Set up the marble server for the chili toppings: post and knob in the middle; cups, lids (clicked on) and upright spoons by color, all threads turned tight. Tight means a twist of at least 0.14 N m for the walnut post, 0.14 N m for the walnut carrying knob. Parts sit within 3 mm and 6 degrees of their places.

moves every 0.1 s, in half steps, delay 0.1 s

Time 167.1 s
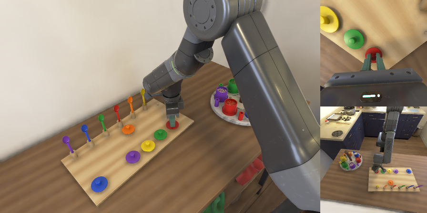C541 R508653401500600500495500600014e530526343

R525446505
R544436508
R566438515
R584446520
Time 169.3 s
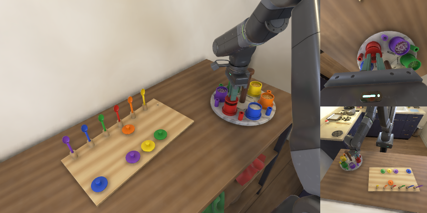C541 R571636417500600500494500600014e566516347

R498498497
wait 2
R501506497
R501512497
R501512497
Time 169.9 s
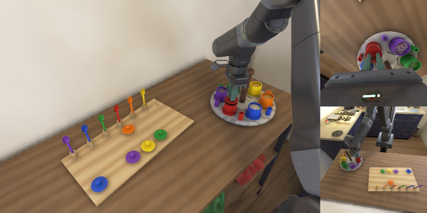C541 R571637416500600500494500600014e566517347

R501510497
R501510497
R501510497
R499510498
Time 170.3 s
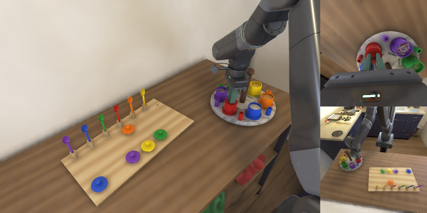C541 R571639416500600500494500600014e566518349

R499516498
R499522498
R501526497
hold
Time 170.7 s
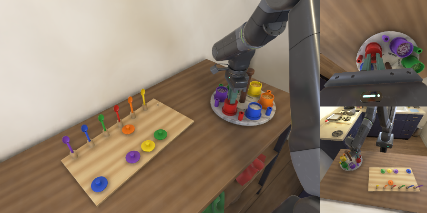C541 R571640416500600500494500600014e566518349

hold
R499510498
R499500498500500500513
R499498498
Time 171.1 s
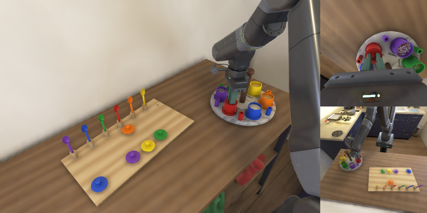C541 R571640416500600500494500600015e566518349

hold
hold
R499494496
R499482496
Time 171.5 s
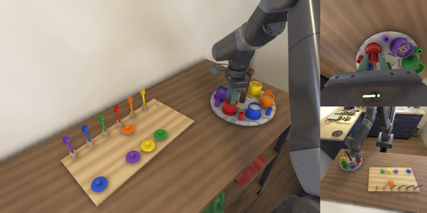C541 R571640417500600500494500600028e566518349

R494470495
R479464490
R463466484500500500504
R443478476
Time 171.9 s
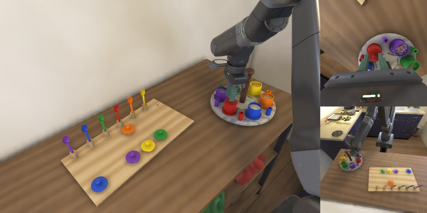C541 R568634415500600500494500600028e565515345

R425492469
R412498463500498500500
R406498462
R402500460
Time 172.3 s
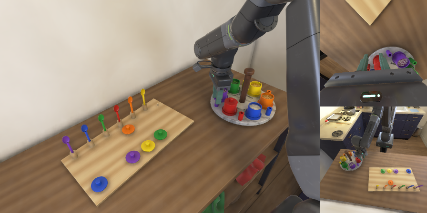C541 R551632409500600500493500600032e558513340

R402500460
R404500462
R404500462500498500500
R404504462
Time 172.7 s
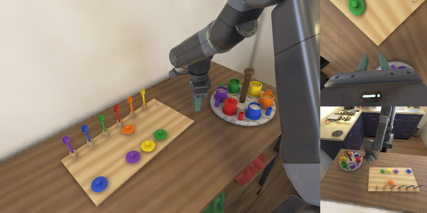C541 R530632401500600500493500600032e548512335

R404510462
R406516462
R409522463
R417530467499498503500
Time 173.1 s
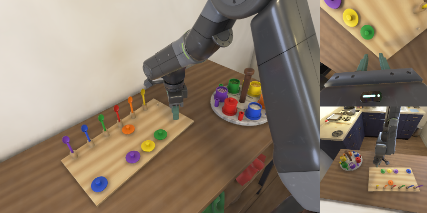C541 R508635393501600500492500600032e538513331

R430538473
R458536481
R482530491500500500500
R495516496
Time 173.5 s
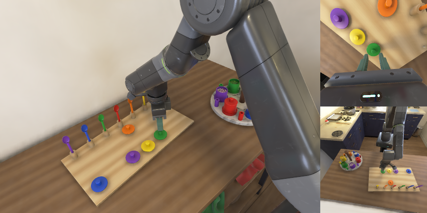C541 R495643388500600500491500600032e528518331

hold
hold
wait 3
R503498501
R506498501
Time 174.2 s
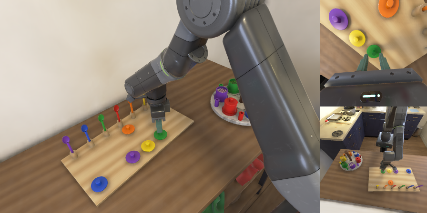C541 R495645387500600500491500600032e527520331

hold
R502500499
hold
R501502497
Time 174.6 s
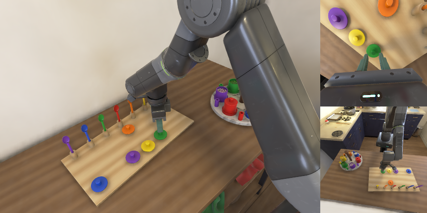C541 R495645388500600500491500600032e527519331

R501516497
R501532497
R502538499
R502534499
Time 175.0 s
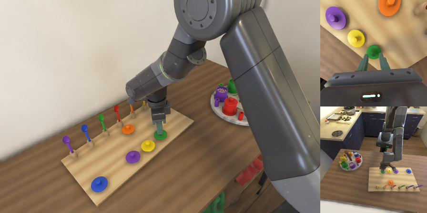C541 R495648388500600500491500600032e525521333

R502520499
hold
hold
R502498499500500500468
